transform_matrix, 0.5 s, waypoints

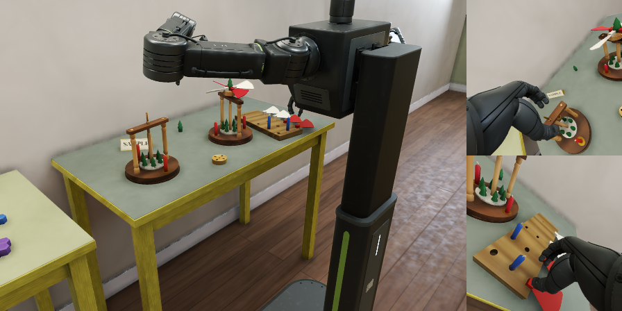R 422 -354 948, 1 6 -100, 99 -13 0, 30, tips 13 18 104, 20 61 105, 5 60 105, -8 34 56, -18 33 50. L 495 248 1198, 0 0 -100, -99 16 0, 40, tips 13 -13 104, 20 -65 105, 6 -66 106, -9 -34 55, -18 -33 50. Base. Camera -509 995 1521, 63 -64 -44, -72 -70 0
right matrix: 0.129 0.992 0.005 0.422 0.990 -0.129 0.064 -0.354 0.064 -0.003 -0.998 0.948; gripper: 0.030; thumb: 0.013 0.018 0.104; index: 0.020 0.061 0.105; middle: 0.005 0.060 0.105; ring: -0.008 0.034 0.056; little: -0.018 0.033 0.050
left matrix: -0.157 -0.988 -0.001 0.495 -0.988 0.157 -0.002 0.248 0.002 0.000 -1.000 1.198; gripper: 0.040; thumb: 0.013 -0.013 0.104; index: 0.020 -0.065 0.105; middle: 0.006 -0.066 0.106; ring: -0.009 -0.034 0.055; little: -0.018 -0.033 0.050
base: 0.000 0.000 0.000

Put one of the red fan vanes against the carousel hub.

right matrix: 0.158 0.987 0.008 0.417 0.985 -0.158 0.064 -0.371 0.064 -0.002 -0.998 0.923; thumb: 0.013 0.018 0.105; index: 0.020 0.061 0.106; middle: 0.005 0.061 0.106; ring: -0.008 0.033 0.055
left matrix: -0.157 -0.988 -0.001 0.496 -0.988 0.157 -0.001 0.249 0.001 0.001 -1.000 1.198; thumb: 0.013 -0.012 0.104; ring: -0.009 -0.034 0.054
